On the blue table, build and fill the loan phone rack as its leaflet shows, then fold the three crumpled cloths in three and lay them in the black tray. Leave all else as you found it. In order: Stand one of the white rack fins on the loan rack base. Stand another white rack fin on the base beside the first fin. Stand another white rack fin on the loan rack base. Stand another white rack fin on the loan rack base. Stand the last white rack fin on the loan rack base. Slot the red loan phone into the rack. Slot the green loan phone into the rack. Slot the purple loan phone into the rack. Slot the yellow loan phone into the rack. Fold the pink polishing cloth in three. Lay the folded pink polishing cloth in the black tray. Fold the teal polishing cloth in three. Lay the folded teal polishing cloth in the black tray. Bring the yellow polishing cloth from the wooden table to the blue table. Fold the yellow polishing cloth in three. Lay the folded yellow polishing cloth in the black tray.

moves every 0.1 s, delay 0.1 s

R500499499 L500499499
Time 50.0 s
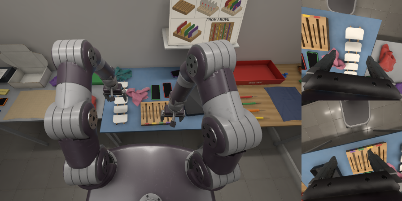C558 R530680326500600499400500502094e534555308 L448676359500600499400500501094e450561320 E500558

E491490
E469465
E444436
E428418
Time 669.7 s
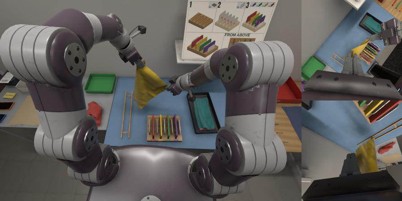C558 R524647362464582544440515422002e547545294 L489614370536590523547503412006e458537292 E505557

R504492503500492493500 L490508502496487499500
R504492504499492492500 L491509501496487499500
R503492503499492492500 L491510501496487500500
R503492503500492491500 L491511501496487500500
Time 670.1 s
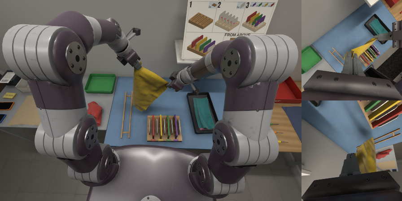C558 R526644364468586539451520415002e547542295 L485618371533592523563497423006e458537294 E505557

R503491503500492491500 L492511501497487499500
R502491503499492490500 L493512501497488499500
R502492503499493490500 L493513501497488500500
R502492504499493490500 L492513501497488500500
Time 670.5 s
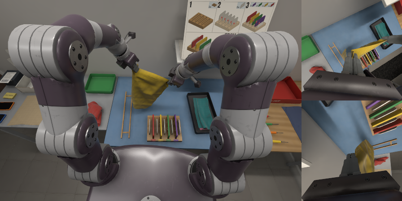C558 R527640366476591534465525410002e545541295 L481623372529593524577492436006e458538296 E505557

R502492504499493489500 L493512501498489499500
R502492503499493489500 L494512501498489499500
R502493502499493490500 L494512500498489500500
R502493503499494490500 L494512500498490500500
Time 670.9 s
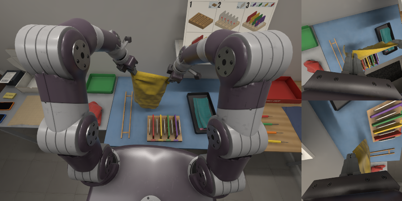C558 R528637368487594531479528406002e543541295 L478629373526593525587489451006e458540298 E505557

R501492504499494491500 L495512500498491500500
R500493503499495492500 L496510501498491500500
R501496501499497495500 L498506500
L499501499
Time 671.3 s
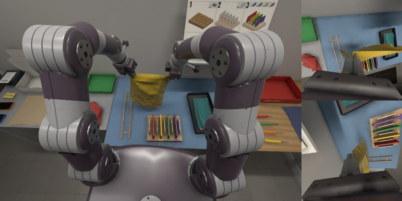C558 R528635369497596528490528404002e541541296 L477635374523594525592488464006e458541301 E505557

hold
hold
hold
hold
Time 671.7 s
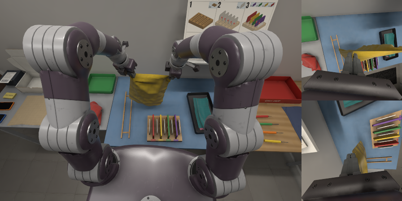C558 R528635370497596528491527404002e540542296 L476635374523594526592488464006e458541301 E505557

hold
hold
hold
hold
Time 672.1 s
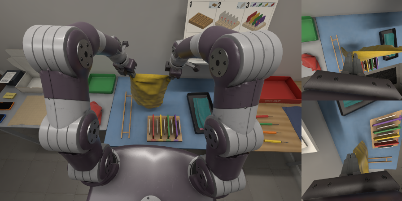C558 R528635370498596528491527404002e541542296 L477635374523594526592488464006e458541301 E505557

hold
hold
hold
hold
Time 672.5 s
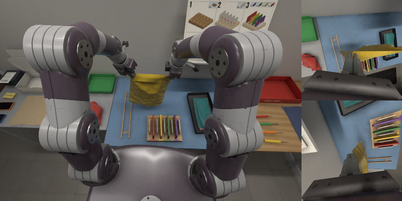C558 R528635370498596528491527404002e541542296 L477635374523594526592488464006e458541301 E505557

hold
hold
hold
hold
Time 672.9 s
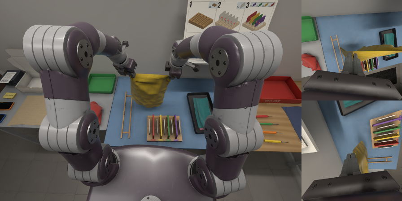C558 R528635370498596528491527404002e541542296 L477635374523594526592488464006e458541301 E505557

hold
hold
hold
hold
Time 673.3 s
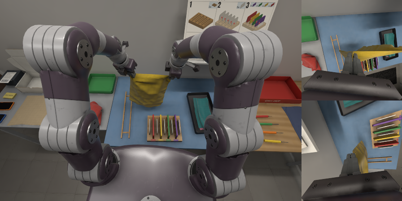C558 R528635370498596528491527404002e541542296 L477635374523594526592488464006e458541301 E505557

hold
hold
hold
hold
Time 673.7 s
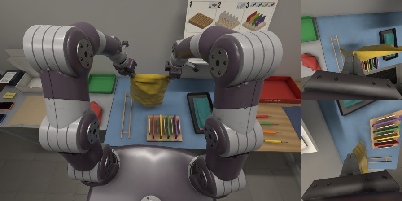C558 R528635370498596528491527404002e541542296 L476635374523594526592488464006e458541301 E505557

hold
hold
hold
hold
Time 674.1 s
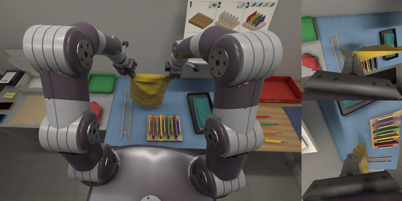C558 R528635370498596528491527404002e541542296 L476635374523594526592488464006e458541301 E505557

hold
hold
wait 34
R501501498500500497500 L501504499500500497500
R502503498499501495500 L501509499499501494500
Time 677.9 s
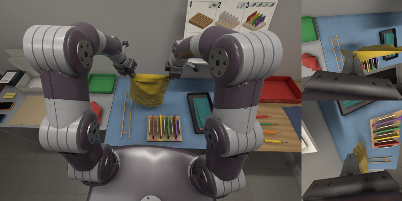C558 R528635370498596528491528404002e540542296 L477635374523594526592487464006e458541301 E505557

R502505498499501493500 L501513499499501493500
R502505498499501491500 L502514500500501492500
R503505498499501491500 L503515500500501491500
R503505498499501491500 L503515499499502490500e493510516
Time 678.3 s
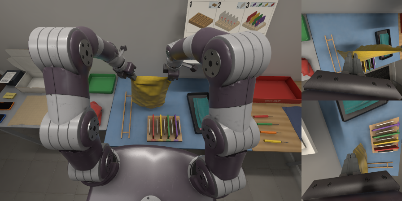C558 R529637369510596526493527404002e538543297 L478641374534591524590476463006e456544305 E505557

R503505498499501491500 L503515499499502490500e492510516
R502506498499501491500 L502514500499501491500e492512515
R502505498499501492500 L502513499499501492500e493512513
R502503498500501493500 L502510499500501494500e494510512
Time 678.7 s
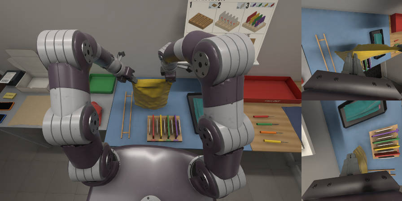C558 R530640369523594524495526404002e534545300 L479648374547586521585463462006e453549311 E505557

R501502498500501496500 L502506499500501496500
hold
hold
hold
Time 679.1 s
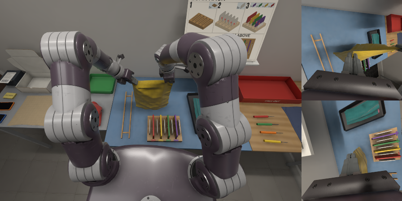C558 R530641369528593523495526403002e532547302 L479651374551583520582459461006e452552314 E505557

hold
R501499499
R502499499 L501499499
hold
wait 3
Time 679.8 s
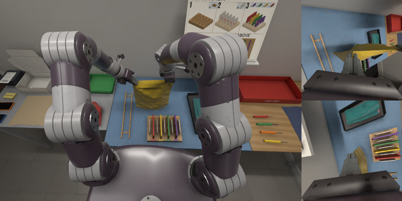C558 R531641369528593523495526403002e533547302 L479651374551583520582459461006e452552314 E505557

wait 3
R501499499
R501501501 L500501501501500500500
R501504504 L501504504
R501507506501500500500 L501507506
R502508508502499500500 L501507508501500501500
R502507510 L501508510502499500500
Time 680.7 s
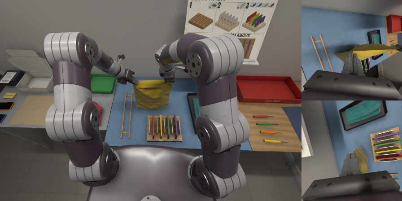C558 R531643371528593523494526404002e532549304 L479653376552583521582459461006e452553316 E505557

R502508512502500500500 L501508512502499500500
R502510514502500499500 L501509515502499500500
R502511517502500499500 L502510518503499500500
R502512518503499500500 L502512519503499500500
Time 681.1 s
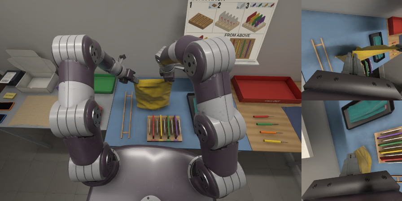C558 R531647376528593526495528404002e532553308 L480657382551583523583459461006e452558321 E505557

R502513517504499500500 L502513518503500500500
R502515517504500500500 L502515518503499500500
R502517516503500500500 L501517517503499500500
R501518515503499500500 L501518515503499500500
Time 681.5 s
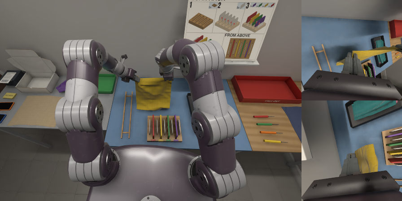C558 R532654384528591529496532405002e531559314 L481663390551582526583461460006e452565327 E505557

R501518513503499499500 L501517513503499500500
R501517509503499500500 L501516510503499500500
R501515506 L501516507
R501514504502500500500 L501514505502499500500
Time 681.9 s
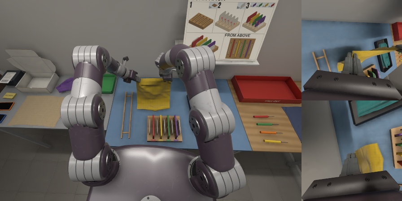C558 R533662390528590533497535406002e530566319 L481672396551580530583462459006e453573331 E505557

R501513503 L500513504
R501512501 L500512502
R501510500 L500510501501500500500
R501506500 L500505500
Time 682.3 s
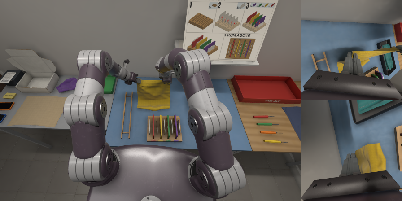C558 R533668392528590534497536407002e530571322 L481678399551580531583462459006e453579334 E505557

hold
hold
hold
hold
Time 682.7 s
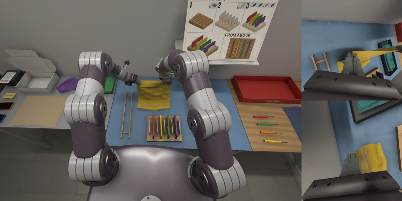C558 R533670393528590534497537407002e530572322 L481680399552580532583463459006e452580334 E505557

hold
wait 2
R500502498 L501502498
R500505497 L500505497499500500500
R501507495 L500507496
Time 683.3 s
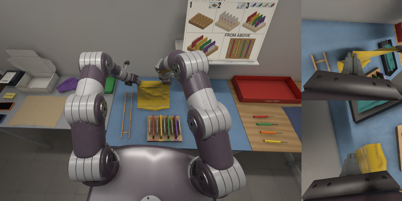C558 R533671392528590534497537407002e529572323 L481681399552580531583462459006e453581335 E505557

R501507494499500500500 L500507495499500500500
R500506492498500500500 L500506492498501501500
R500506489498500500500 L499506489498501501500
R500506486497500500500 L499506486498501500500
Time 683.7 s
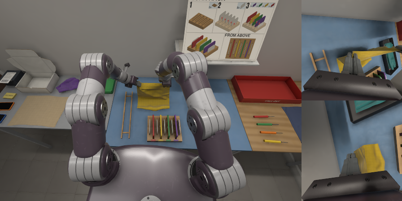C558 R532674390528590532496535406002e529573323 L481684396551581529583462459006e452582335 E505557

R499505483497500500500 L499505483497500500500
R499505480497501501500 L499505482497500501500
R499506479497501501500 L499507481497501501500
R500509479496500500500 L499509480496502501500
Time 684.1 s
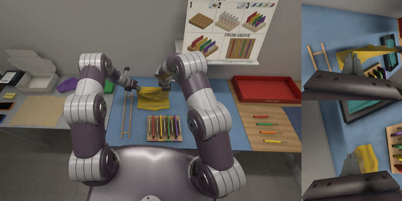C558 R532677382528592528495531405002e528572322 L480687389551582526583460460006e452582334 E505557

R499510479496500500500 L499510480496501500500
R499512478496501500500 L499511480497501500500
R499513478497500500500 L499512479497501501500
R499513480497500501500 L499512481497501501500
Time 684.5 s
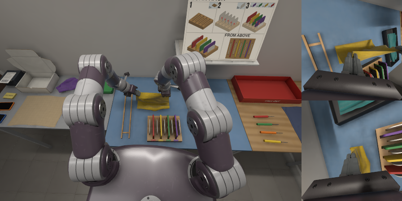C558 R531682374528593523495525403002e527572321 L480692381552583520582459461006e451583334 E505557

R500514482497501501500 L499513484497501501500
R500514485497501500500 L499514487497500500500
R500514487497500500500 L500513489498500500500
R500514488497500500500 L500512491498501501500
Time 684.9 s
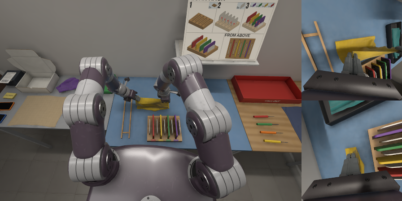C558 R530689367528594519494521402002e526574322 L479698375551584516582457462006e451586335 E505557

R500513490498500500500 L500511493498501501500
R500511492498500501500 L500510495498500500500
R500510494 L500509496
R501506496499500500500 L500505497
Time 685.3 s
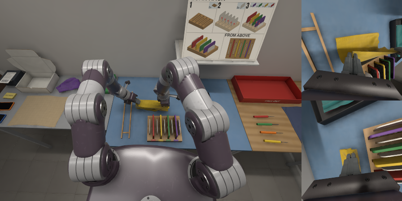C558 R530694363527595515494518402002e525578323 L479703372551585513582456463006e451590336 E505557

L500501498
hold
hold
R501500501 L500499500
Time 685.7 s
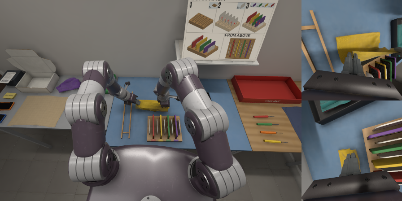C558 R530696363527595515494517402002e524579323 L479704372551585513582456463006e451591336 E505557

R501501503501500500500 L500500502
R502503505 L500501504
R502504507 L501502506501500500500
R502505509501500500500 L501503508
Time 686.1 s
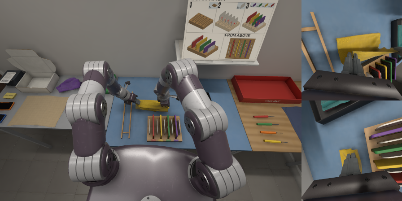C558 R530697365527595515494518402002e525580324 L479705373551585513582456463006e451592336 E505557

R502506511502500500500 L501503509501500500500
R503507514502499500500 L501504513502499500500
R503509517502499500500 L501505516502499500500
R503511518503500500500 L501505517502500499500
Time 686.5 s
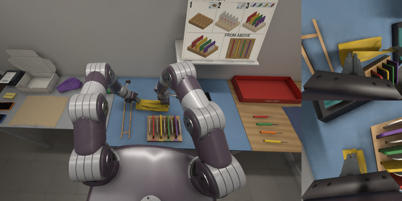C558 R531700371527595517494520402002e525585326 L479707379551584515582457462006e451595338 E505557

R503512517 L501506517503500499500
R502512515502499500500 L501507514503499499500
R502512512503499500500 L500507512502499499500
R502513510 L500506510502499499500
